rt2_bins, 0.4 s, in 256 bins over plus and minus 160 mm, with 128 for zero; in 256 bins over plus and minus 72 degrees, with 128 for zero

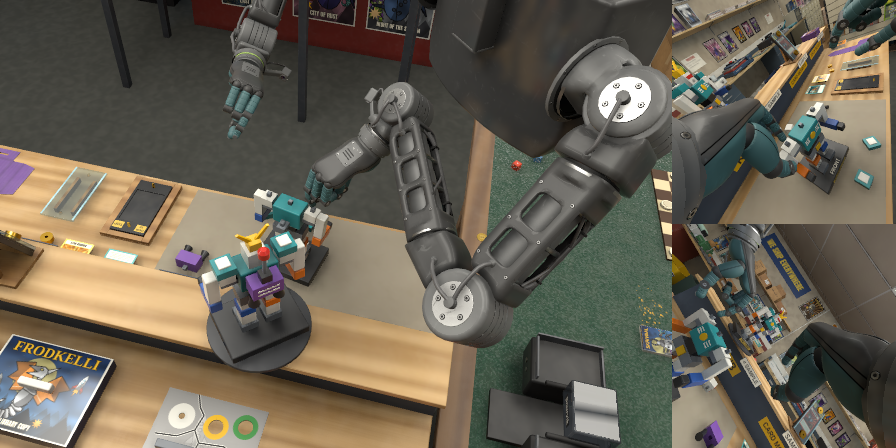R 406 -240 251, 61 47 -64, 9 76 64, 24, tips 15 20 125, 15 73 125, 7 44 74, -10 40 66. L 303 -65 197, 12 -10 -99, -99 -8 -12, 22, tips 14 -21 125, 15 -72 126, 6 -43 74, -10 -40 66. Base. Camera 671 592 979, -34 -57 -75, -89 46 6

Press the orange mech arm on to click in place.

0 128 128 128 128 128 128 192 128 128 128 128 128 128 128 128 128 128 128 128 127 128 125 137 128 122 197 128 128 128 128 128 128 128 128 128 128 128 128 128 128 128
